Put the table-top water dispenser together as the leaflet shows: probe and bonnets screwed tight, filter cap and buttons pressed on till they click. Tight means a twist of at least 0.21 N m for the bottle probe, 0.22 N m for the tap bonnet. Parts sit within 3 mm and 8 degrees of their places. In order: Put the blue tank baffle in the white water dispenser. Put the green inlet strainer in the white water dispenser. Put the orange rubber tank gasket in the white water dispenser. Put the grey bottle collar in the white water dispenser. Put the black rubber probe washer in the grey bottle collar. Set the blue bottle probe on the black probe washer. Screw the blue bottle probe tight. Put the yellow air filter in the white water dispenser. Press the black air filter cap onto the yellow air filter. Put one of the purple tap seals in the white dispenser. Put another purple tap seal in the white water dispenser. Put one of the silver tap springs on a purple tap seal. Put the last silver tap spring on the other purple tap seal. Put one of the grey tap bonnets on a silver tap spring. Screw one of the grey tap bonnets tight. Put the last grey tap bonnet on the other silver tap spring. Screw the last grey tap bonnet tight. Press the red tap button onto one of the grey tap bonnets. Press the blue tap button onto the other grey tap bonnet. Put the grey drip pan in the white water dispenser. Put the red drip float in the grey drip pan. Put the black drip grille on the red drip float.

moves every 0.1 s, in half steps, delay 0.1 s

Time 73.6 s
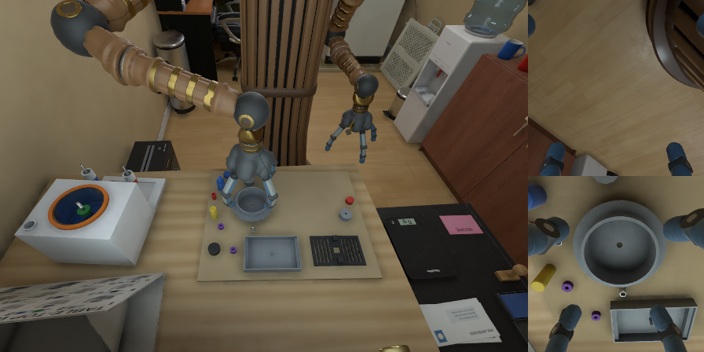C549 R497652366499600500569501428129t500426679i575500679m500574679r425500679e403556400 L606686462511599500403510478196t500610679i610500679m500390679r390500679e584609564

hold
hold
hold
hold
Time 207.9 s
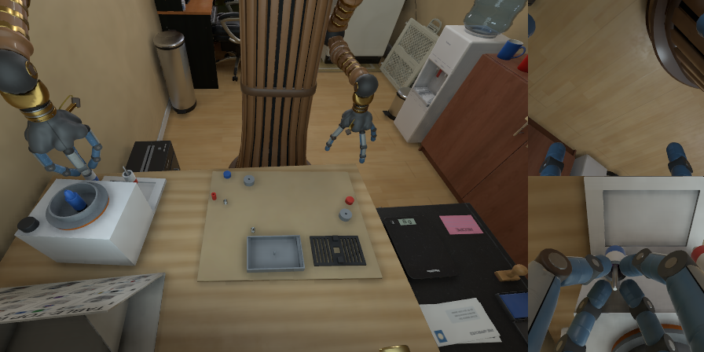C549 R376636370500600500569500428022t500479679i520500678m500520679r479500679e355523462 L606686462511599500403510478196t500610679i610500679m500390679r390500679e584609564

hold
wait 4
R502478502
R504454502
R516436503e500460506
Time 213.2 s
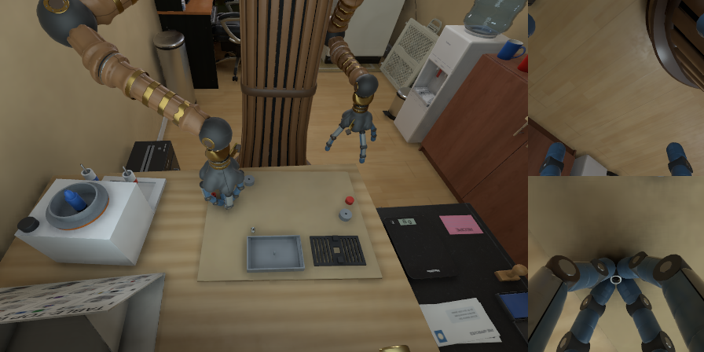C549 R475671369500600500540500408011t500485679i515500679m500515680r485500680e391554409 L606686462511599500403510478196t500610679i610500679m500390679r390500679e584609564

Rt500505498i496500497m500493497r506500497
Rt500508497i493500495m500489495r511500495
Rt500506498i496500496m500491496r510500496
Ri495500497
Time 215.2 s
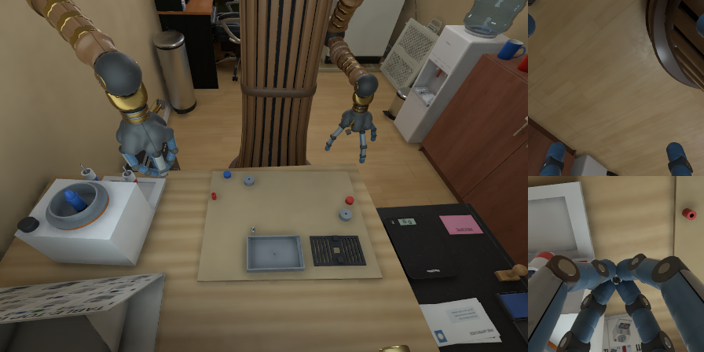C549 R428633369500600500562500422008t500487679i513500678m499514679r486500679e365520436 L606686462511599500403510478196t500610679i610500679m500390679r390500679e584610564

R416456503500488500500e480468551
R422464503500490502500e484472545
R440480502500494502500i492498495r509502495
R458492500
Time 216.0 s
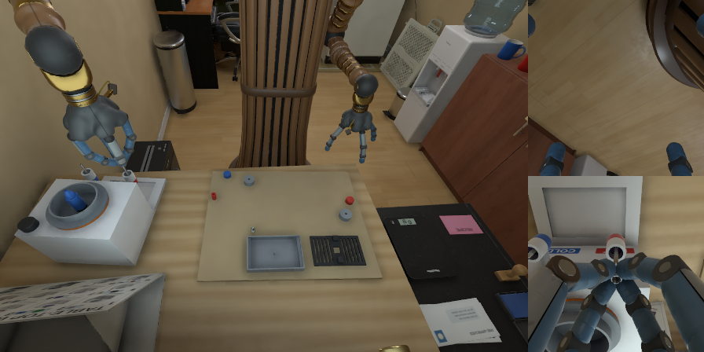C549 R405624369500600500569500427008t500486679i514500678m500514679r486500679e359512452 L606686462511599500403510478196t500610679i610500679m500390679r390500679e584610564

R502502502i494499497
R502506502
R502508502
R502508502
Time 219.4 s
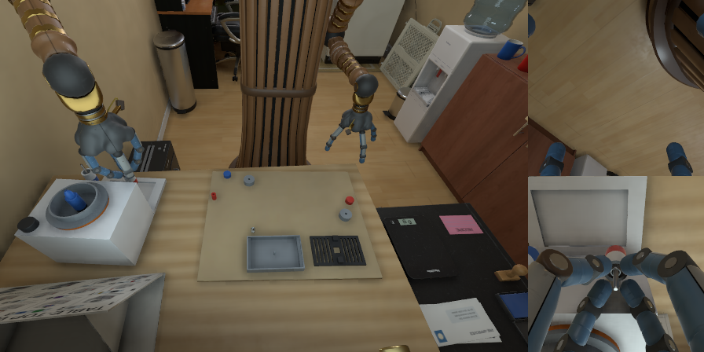C549 R405636369500600500569500427021t500480679i520499679m500520679r480500679e359519449 L606686462511599500403510478196t500610679i610500679m500390679r390500679e584610564

Rm500499500
Rr501500500
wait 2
R502478502
R506456502
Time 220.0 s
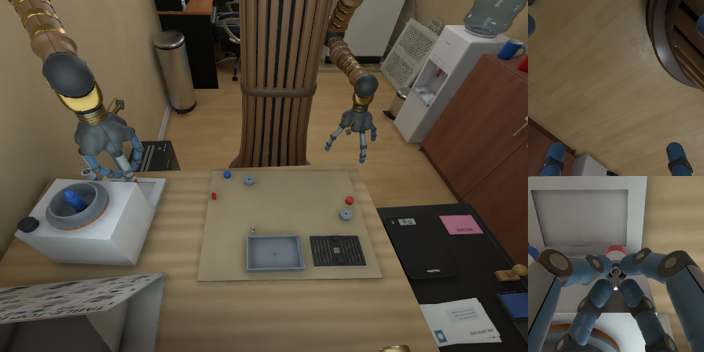C549 R405636369500600500569500427020t500480679i520499679m500519679r480500679e359519449 L606686462511599500403510478196t500610679i610500679m500390679r390500679e584610564

R524444497
R548448490e513468475
R575472481500498500500e524484447
R595498474500496500500e529506433
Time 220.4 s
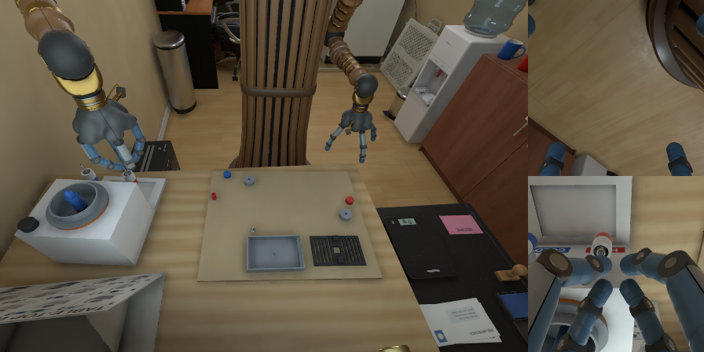C549 R412625367500600500569500428020t500480679i520499679m500519679r481500679e360513448 L606686462511599500403510478196t500610679i610500679m500390679r390500679e584610564

R603514472e535522423
R601518474500498500500e539526424
R601522476500496500500e545528422
R601524478e549530424
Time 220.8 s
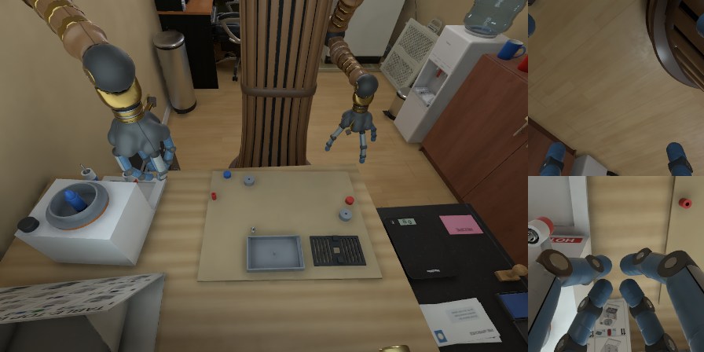C549 R435629360500600500571500429020t500480679i520499679m500519679r481500679e368516432 L606686462511599500403510478196t500610679i610500679m500390679r390500679e584609564

R601526476e553534426
R599528474498496500500e557536428
R599530474e563534430
R597534476e565538435
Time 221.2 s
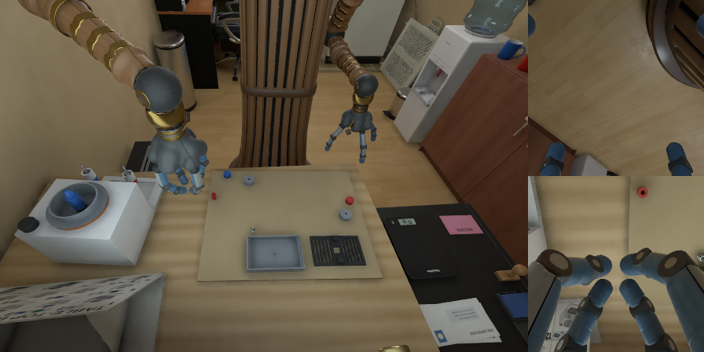C549 R457635354499600500572501431020t500480679i520499679m500519679r481500679e380523415 L606686462511599500403510478196t500610679i610500679m500390679r390500679e584610564

R597536478500496498500e569542439
R597536478e570540443
R595540478498498500500e572538447
R593544478498498500500e576542451
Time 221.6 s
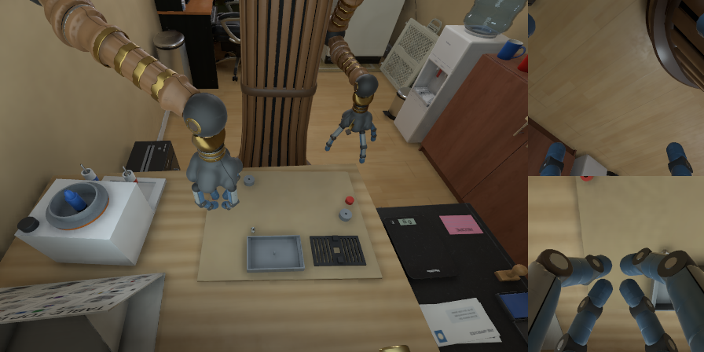C549 R478644349500600501574501432020t500480679i520500679m500519679r481500679e395531400 L606686462511599500403510478196t500610679i610500679m500390679r390500679e584609564

R585544477498496500500e576540457
R575546481e571540465
R555544488
R532536495
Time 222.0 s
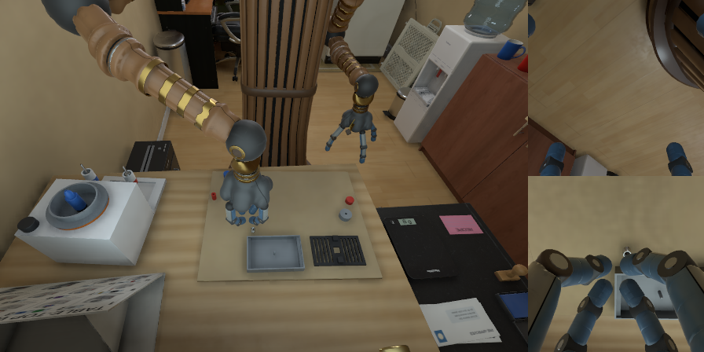C549 R496655344499600501575501434020t500480679i520500679m500519679r481500679e412540391 L606686462511599500403510478196t500610679i610500679m500390679r390500679e584609565

R514520499
hold
hold
hold
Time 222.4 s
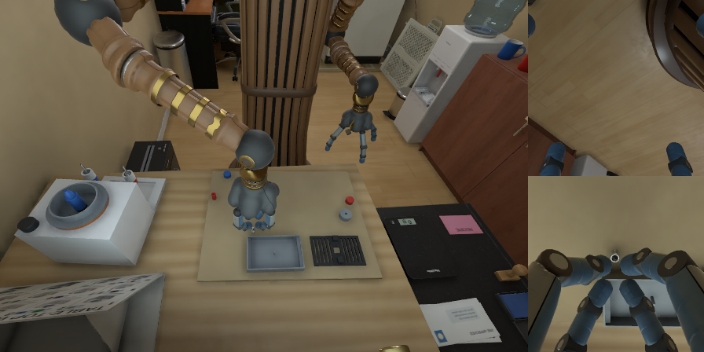C549 R499659343500600501575501434020t500480679i520499679m500519679r481500679e417544389 L606686462511599500403510478196t500610679i610500679m500390679r390500679e584609565

hold
hold
R498498500
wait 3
R500508512t500495500i504501500m500505500r495500500
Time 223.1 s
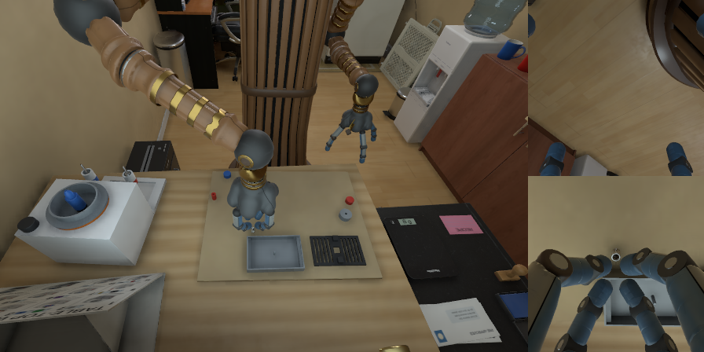C549 R499658343500600500575500434020t500480679i520499679m500519679r481500679e417544389 L606686462511599500403510478196t500610679i610500679m500390679r390500679e584609565

R499516520500502500500t500491500i509501500m500509500r491500500
R499522524500504500500
R499524524498504500500i506500500m500506500r494500500
R499528518e502514502
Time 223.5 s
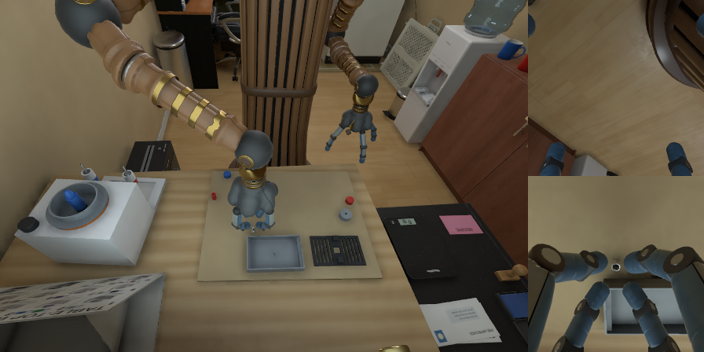C549 R499662346500600500574500433034t500473679i526500679m500526679r474500679e416547390 L606686462510599500403510478196t500610679i610500679m500390679r390500679e584609565

R500528510500500500500e510514498
R502524504
R500520502
R500518498
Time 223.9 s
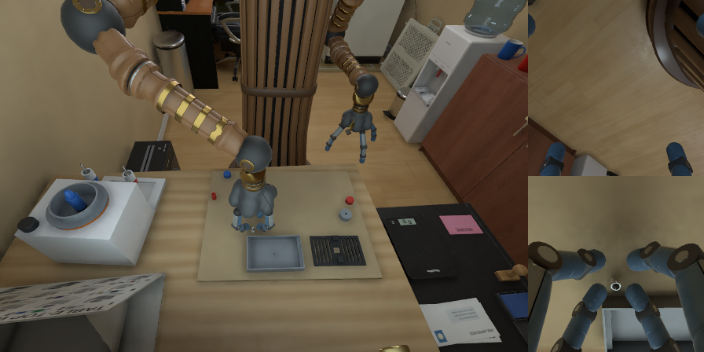C549 R499668348500600500573500432038t500471679i529500679m500528679r472500679e416550391 L606686462511599500403510478196t500610679i610500679m500390679r390500679e584609565

R500514494
R500506488
R501500484
R501498482
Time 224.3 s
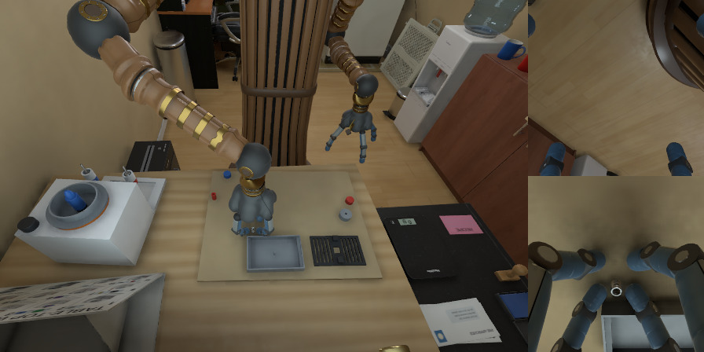C549 R499671346500600500573500432038t500471679i529500679m500528679r472500679e418552391 L606686462511599500403510478196t500610679i610500679m500390679r390500679e584609565

R501498484
R502498492
hold
R500498500
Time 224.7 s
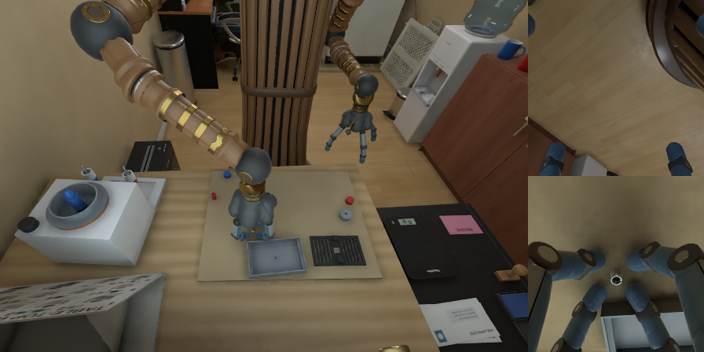C549 R499671343500600500573500432038t500471679i529500679m500528679r472500679e419553390 L606686462511599500403510478196t500610679i610500679m500390679r390500679e584609565

Rt500506500i494500500m500495500r505500500
hold
Rm500495500r505500500
Rt500504499i494500498m500494498r506500498
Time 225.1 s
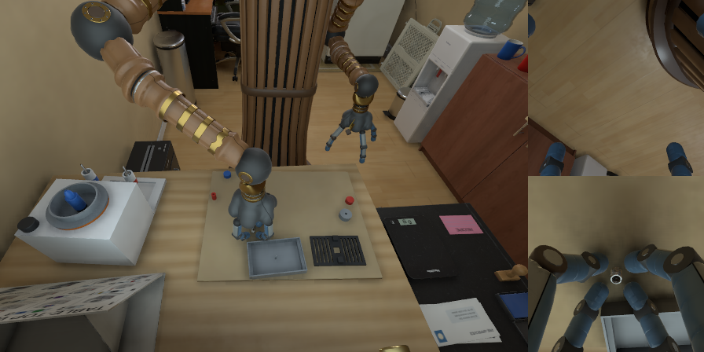C549 R499671343500600500573500432029t500476679i524500679m500525679r475500679e419553390 L606686462511599500403510478196t500610679i610500679m500390679r390500679e584609565

Rt500503500i497500500m500498500r503500500
Rt500505500i495500500m500495500r505500500
Rt500505500i496500500
Rt500505500i495500500m500495500r505500500
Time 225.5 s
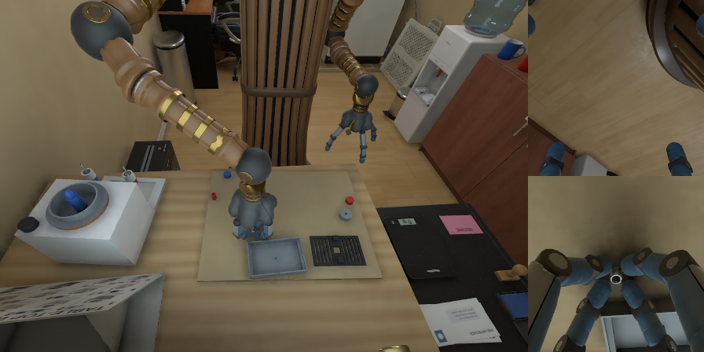C549 R499671343500600500573500432020t500481679i520500679m500521679r480500679e419553390 L606686462510599500403510478196t500610679i610500679m500390679r390500679e584609565

Rt500505500i495500500m500495500r505500500
Rt500505500i495500500m500495500r505500500
Rt500505500i494500500m500495500r506500500
Rt500501500i497500500m500499500r506500500
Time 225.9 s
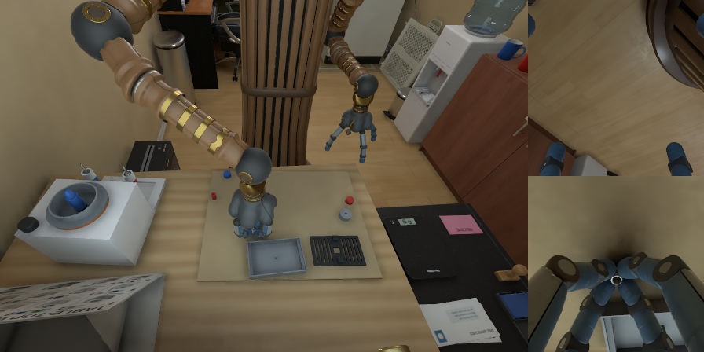C549 R499671343500600500573500432010t500486679i515500679m500516680r485500679e419553390 L606686462511599500403510478196t500610679i610500679m500390679r390500679e584609565

Rt500503498i496500498m500496498r504500498
Rt500506496i492500495m500491495r508500495
Ri491500494m500490494r508500494
Rt500505498i493500496m500492496r506500496
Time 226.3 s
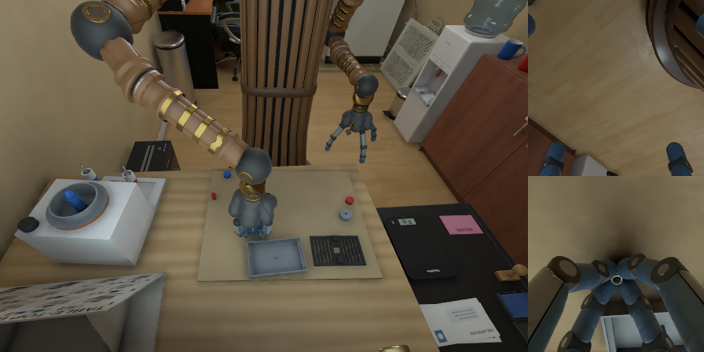C549 R499671343500600500573500432008t500487679i514500679m500515679r486500680e419553390 L606686462510599500403510478196t500610679i610500679m500390679r390500679e584609565

Rm500493496
hold
Rt500505497r507500496
hold
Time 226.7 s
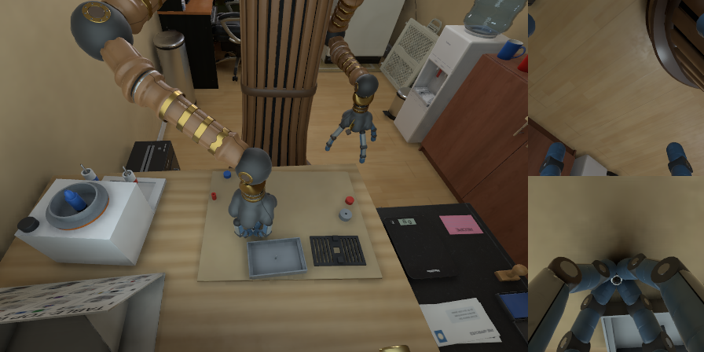C549 R499671343500600500573500432008t500487679i514500679m500515679r486500679e419553390 L606686462510599500403510478196t500610679i610500679m500390679r390500679e584609565

hold
R498476502i492499496m500492496e494482498
R492452504e486468497
R472434509t500506497r508500496e464456507
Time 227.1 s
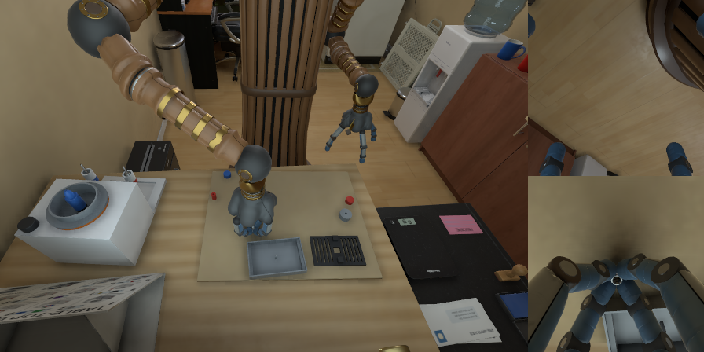C549 R498668343500600500573500432008t500487679i514500679m500515679r486500679e419551390 L606686462510599500403510478196t500610679i610500679m500390679r390500679e584609565

R449428514500502500500i491500495m500491495e443448518
R429428515r509500495
R417434519m500490495
R409440522502502500500t500506496e426454543
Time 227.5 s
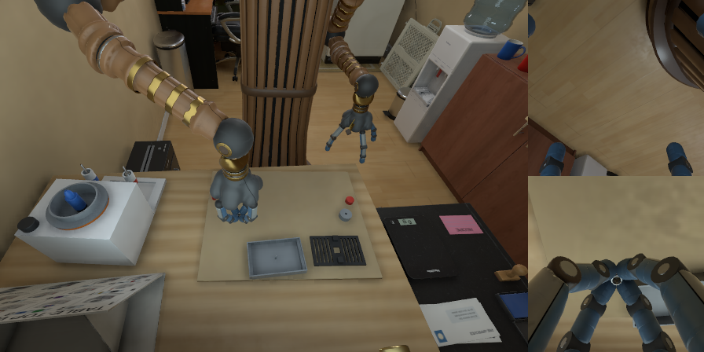C549 R486653346500600499573499431008t500487679i514500679m500515679r486500679e407540394 L606686462510599500403510478196t500610679i610500679m500390679r390500679e584609565

R405446522e426450549
R403452522e428458555
R403454522502502500500e434462557
R401458522e438462560
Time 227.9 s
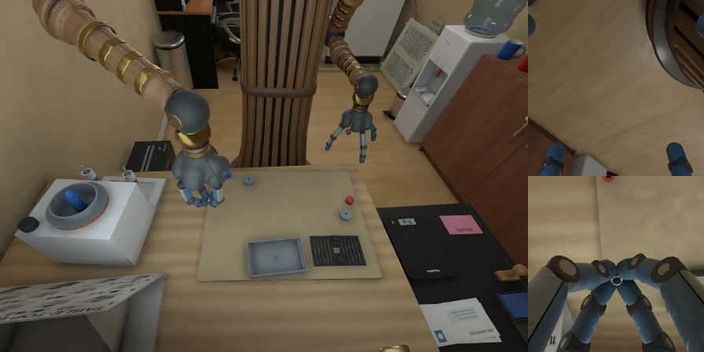C549 R465641350500600499572499431008t500487678i514500679m500515679r486500679e389530405 L606686462510599500403510478196t500610679i610500679m500390679r390500679e584609565

R399462524e441466564
R399464524502502502500e443470568
R399464522e449468568 Le500500498
R401468524502502500500e453470568
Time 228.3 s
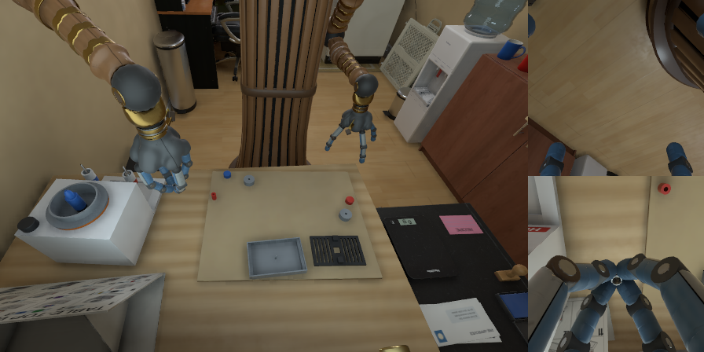C549 R442633355500600500571500430008t500487678i514500679m500515679r486500679e375521420 L606686462511599500403510478196t500610679i610500679m500390679r390500679e584610565

R399468524e455470572
R399474526e461476570
R397474524500502502500e465476571
R397476522e469478569
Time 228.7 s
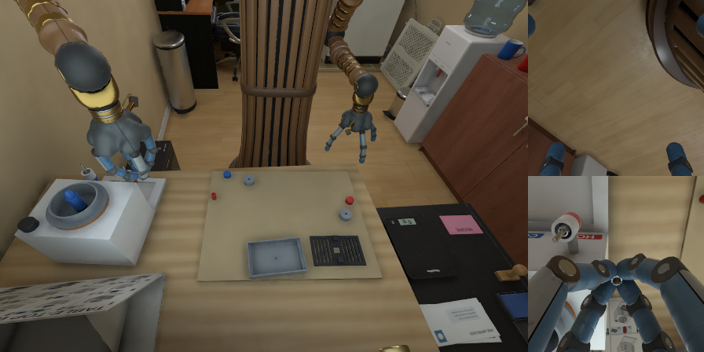C549 R419627360500600500571500429008t500487678i514500679m500515679r486500679e365515437 L606686462511599500403510478196t500610679i610500679m500390679r390500679e584609564

R397478524e473486565
R397480526502502500500e478490561
R397484524e482488557
R401492522e484496553
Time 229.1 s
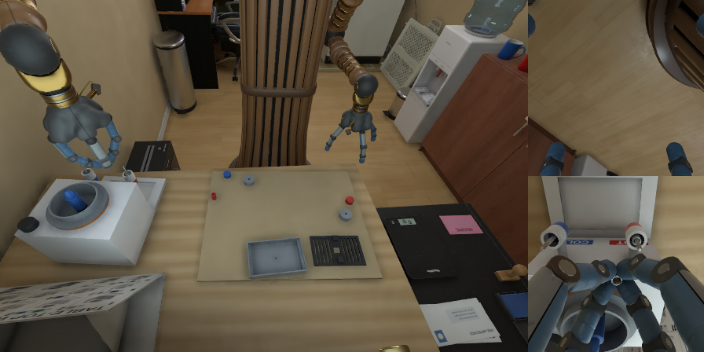C549 R395622365501600500570500428008t500487678i514500679m500515679r486500679e359511452 L606686462511599500403510478196t500610679i610500679m500390679r390500679e584609564

R409498522500502502500e486500547
R431510517
R457516512
R480512507
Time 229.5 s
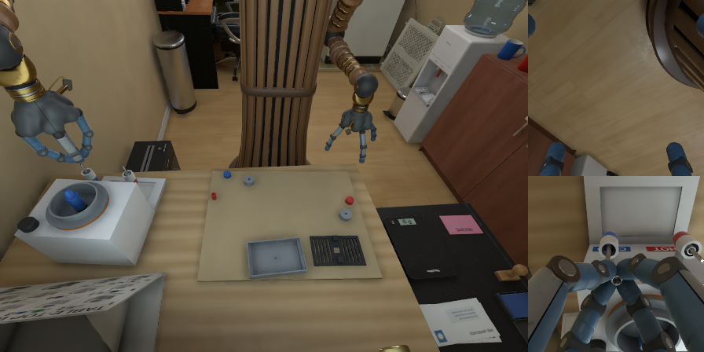C549 R377624369501600500569500428008t500487678i514500679m500515679r486500679e356512462 L606686462511599500403510478196t500610679i610500679m500390679r390500679e584610564

hold
hold
hold
hold
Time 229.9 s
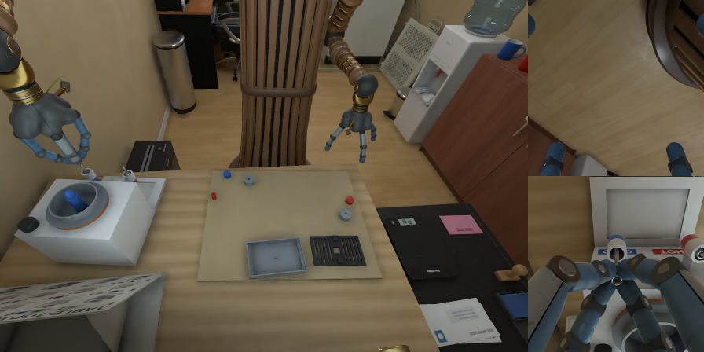C549 R375625370500600500569500427008t500487678i514500679m500515679r486500679e355513463 L606686462511599500403510478196t500610679i610500679m500390679r390500679e584610564

hold
hold
R504498502
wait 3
R502500502
R502504500
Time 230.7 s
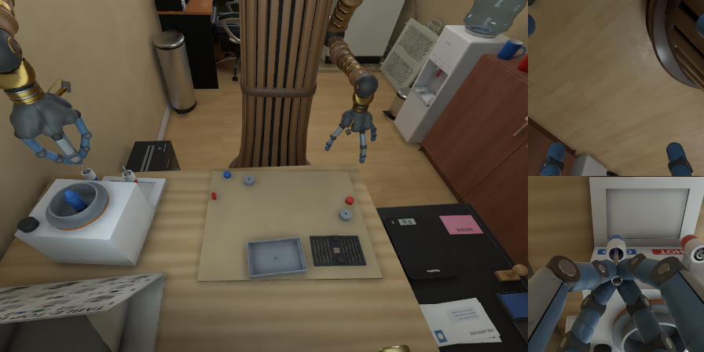C549 R375625370500600500569500427008t500487678i514500679m500515679r486500679e356513463 L606686462511599500403510478196t500610679i610500679m500390679r390500679e584610564

R502506500
R502508502
R502510502
R502510502
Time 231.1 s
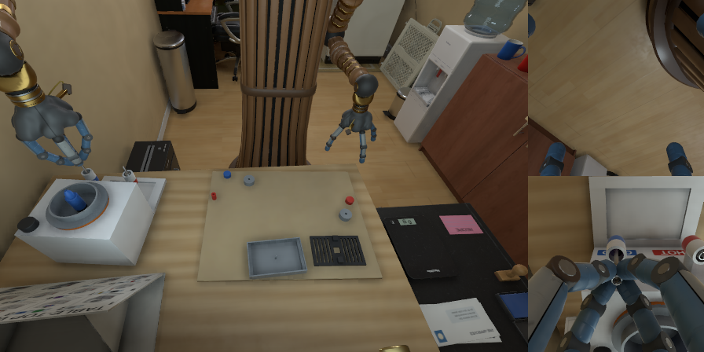C549 R375627369500600500569500428008t500487678i514500679m500515679r486500679e355514462 L606686462511599500403510478196t500610679i610500679m500390679r390500679e584610564

R502508502
R502508502
R504508504t500505498i490500495m501490495
R504506502
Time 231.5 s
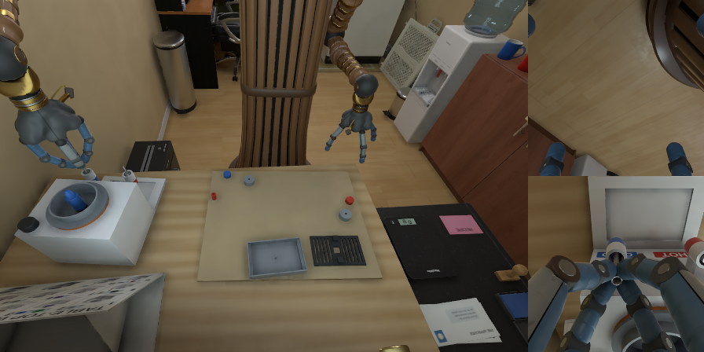C549 R375629369500600500569500427008t500487678i514500679m500515679r486500679e355516462 L606686462511599500403510478196t500610679i610500679m500390679r390500679e584610564

R502502502
Re500498500
hold
hold
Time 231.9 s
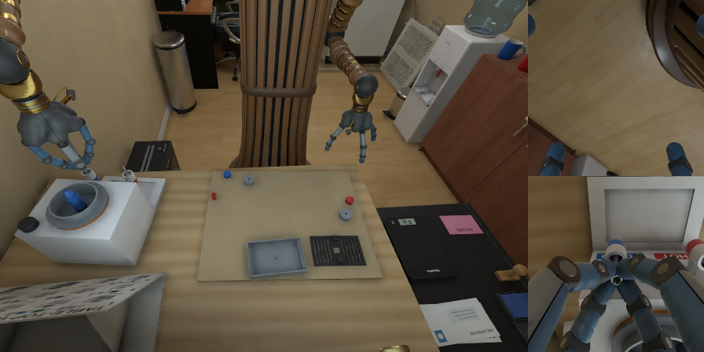C549 R375630369500600500569500427008t500487679i514500679m501514679r486500679e355517462 L606686462511599500403510478196t500610679i610500679m500390679r390500679e584609564

R502510502
R502522502
R502524502
R502520502e500512498
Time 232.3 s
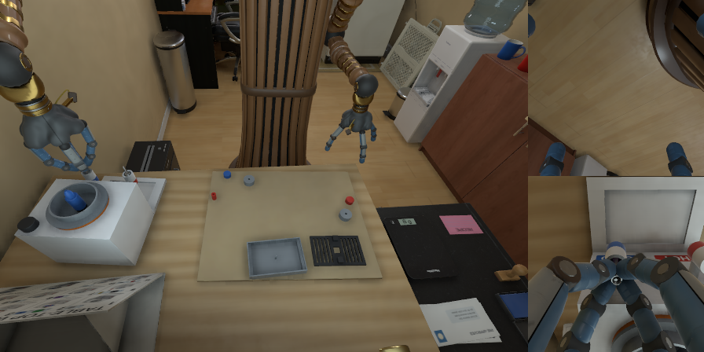C549 R375633370500600501569500428008t500487679i514500679m501514679r486500679e355518461 L606686462511599500403510478196t500610679i610500679m500390679r390500679e584609564

R502510502e500506498
Re500500498 Le500502500
hold
hold
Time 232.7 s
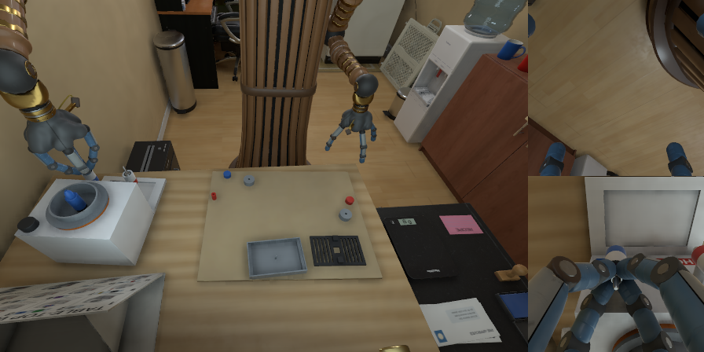C549 R375636369500600500569500427008t500487679i514500679m501514679r486500679e356520461 L606686462511599500403510478196t500610679i610500679m500390679r390500679e584609564

hold
hold
Rt500503498i495500497m500496497r505500497
Rt500501500i499500500m500499500r501500500
Rt500499500i501500500m500501500r499500500
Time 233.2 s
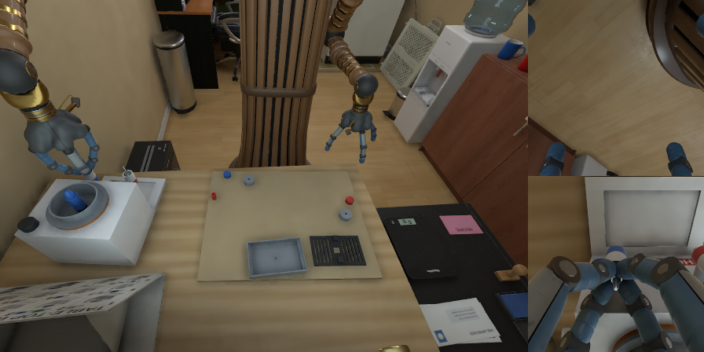C549 R375636370500600500569500428008t500487679i514500679m500514679r486500679e356520461 L606686462511599500403510478196t500610679i610500679m500390679r390500679e584610564

Rt500498500i502500500m500501500r498500500
Rt500497499i502500499m500502499r498500499
Rt500497500i503500500m500503500r497500500
Rt500495500i504500500m500505500r496500500
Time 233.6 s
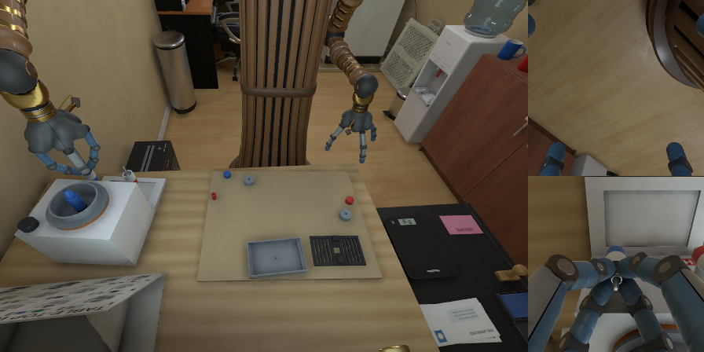C549 R375636370500600500569500427012t500485679i516500679m500516679r484500679e356520461 L606686462511599500403510478196t500610679i610500679m500390679r390500679e584610564

Rm500503500
Rt500498500
hold
hold
hold
